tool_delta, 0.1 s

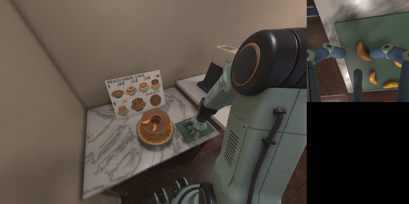R 265 610 345, -1 100 0, 25 0 97, 47, tips 0 -32 133, 27 16 133, -27 16 133. Base. Camera 650, 0 69 72, 100 0 0

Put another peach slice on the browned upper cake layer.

R499502504500500499501i500500500m500500500 B500500500
